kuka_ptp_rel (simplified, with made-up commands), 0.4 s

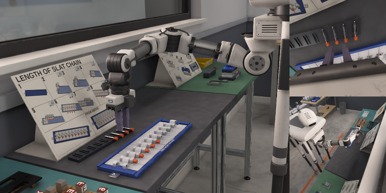R joints -9 105 -98 85 -74 84 96, 600 450 52, 0 0 -100, -7 -100 0, 24. Torso joints 616. Base. Camera -32 1382 477, 48 -83 -28, -87 -49 -5

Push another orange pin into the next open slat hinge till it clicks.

PTP_REL {A1 0.01, A2 -0.08, A3 -0.12, A4 0.09, A5 -0.09, A6 -0.14, A7 0.06}
